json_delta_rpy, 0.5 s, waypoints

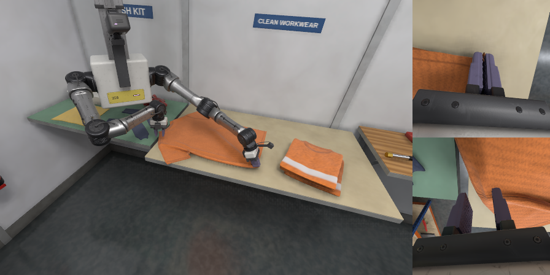R 287 138 869, 0 0 -100, 41 91 0, 32. L 719 548 840, 34 30 -89, 67 -74 0, 3. Base. Camera 1318 -72 1555, -73 38 -57, 43 90 5

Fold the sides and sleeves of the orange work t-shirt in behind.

{"right": {"position": {"x": 28.2, "y": 0.6, "z": -0.4}, "rotation": {"roll": 0.0, "pitch": 0.1, "yaw": -16.3}}, "left": {"position": {"x": -0.1, "y": 0.0, "z": -0.1}, "rotation": {"roll": 0.0, "pitch": 0.0, "yaw": 0.1}, "grip": 0.00}, "base": {"forward": 0.0, "left": 0.1, "turn_left": 0.0}}
